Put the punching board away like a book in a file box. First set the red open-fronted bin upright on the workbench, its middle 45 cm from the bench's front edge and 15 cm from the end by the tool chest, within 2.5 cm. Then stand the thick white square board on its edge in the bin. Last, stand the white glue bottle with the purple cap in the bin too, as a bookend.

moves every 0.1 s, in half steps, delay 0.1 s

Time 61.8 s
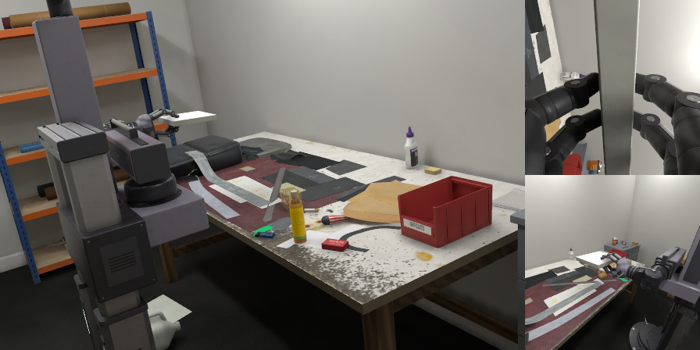C516 R402573736587499549499400499013t518486646i518515646m482515646r482486645e359575683

R500460498e500456500
R500468498e500468500
R500476500e500476500
R500482500e500484500
Re500492500
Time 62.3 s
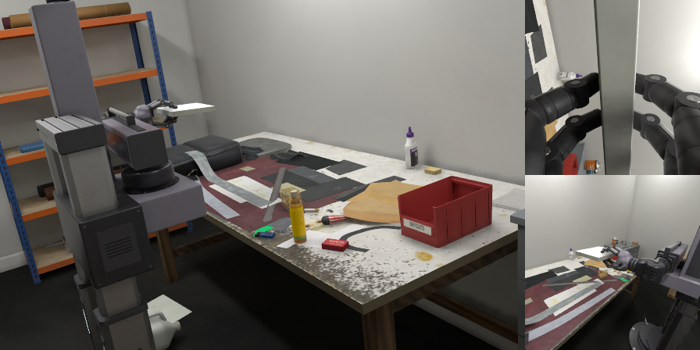C516 R402565735587500549500400500013t518486646i518515646m482515646r482486645e359565683

hold
hold
hold
R517496506500504498500
R536496512500510498500
R556496520502514500500
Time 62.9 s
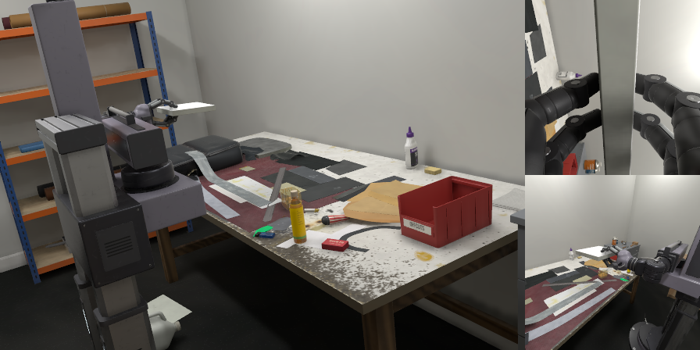C516 R403565736588500548500400500013t518486646i518515646m482515646r482486645e360565684

R573496522502518500500
R589496525500522500500t500526487i500460473m500461474
R599498523500522500500
R605500521500522500500
R602500515500522500500
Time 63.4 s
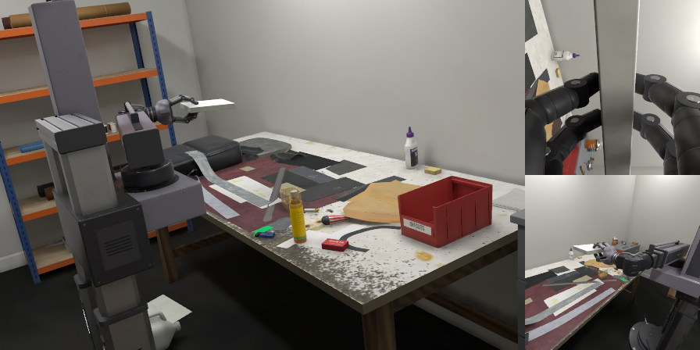C516 R424565742595501531501400500013t518486646i518515646m482515646r482485645e373564698

R602500511500522500500
R605502507500524500500
R605504503500522500500
R602504499500520502500
R602504493500520502500
